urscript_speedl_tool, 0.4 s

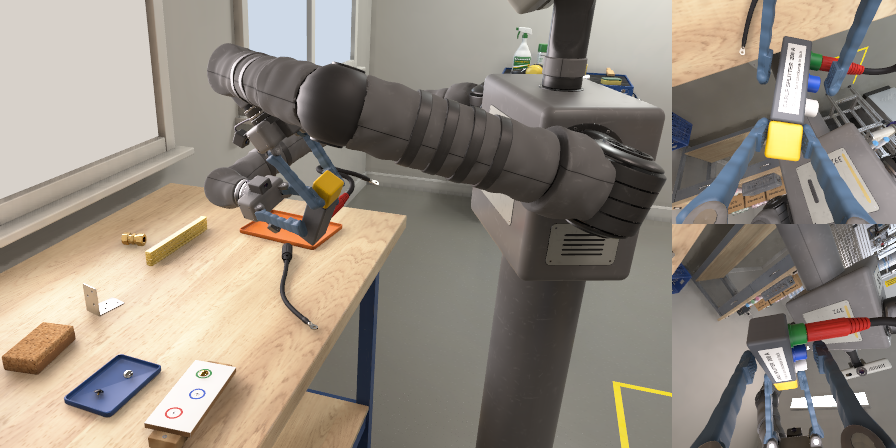R -32 418 1056, 78 -5 -63, 58 -35 74, 84. L -14 355 1000, 59 80 -8, 57 -35 74, 43. Camera 619, 1 39 92, 100 -2 0

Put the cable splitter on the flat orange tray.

speedl(in_tool([0.001, -0.001, 0.013, 0.00, 0.00, 0.00]), a=5) # right
rq_move(83) # right
speedl(in_tool([0.000, 0.000, 0.000, 0.00, 0.00, 0.00]), a=5) # left
rq_move(187) # left
